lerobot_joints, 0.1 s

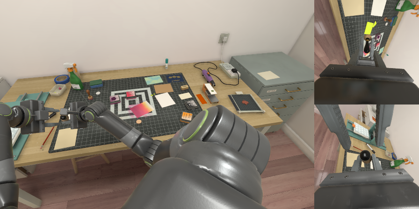R joints 24 12 88 29 -50 -61, 705 -214 235, 84 29 -45, 53 -57 63, 30. L joints 62 -18 48 26 -76 66, 671 -177 296, 22 -62 -75, 55 -56 62, 43. Torso joints 809. Camera 104 -71 764, 40 -59 -69, -83 -57 0
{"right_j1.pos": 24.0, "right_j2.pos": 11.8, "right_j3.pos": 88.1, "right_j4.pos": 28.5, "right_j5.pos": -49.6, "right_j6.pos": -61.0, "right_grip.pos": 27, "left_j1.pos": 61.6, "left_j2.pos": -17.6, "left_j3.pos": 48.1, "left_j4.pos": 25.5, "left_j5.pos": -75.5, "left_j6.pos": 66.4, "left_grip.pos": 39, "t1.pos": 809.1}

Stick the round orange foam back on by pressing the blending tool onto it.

{"right_j1.pos": 23.0, "right_j2.pos": 12.6, "right_j3.pos": 88.7, "right_j4.pos": 27.9, "right_j5.pos": -49.4, "right_j6.pos": -58.5, "right_grip.pos": 0, "left_j1.pos": 59.6, "left_j2.pos": -16.7, "left_j3.pos": 56.8, "left_j4.pos": 25.3, "left_j5.pos": -82.6, "left_j6.pos": 68.2, "left_grip.pos": 39, "t1.pos": 809.1}
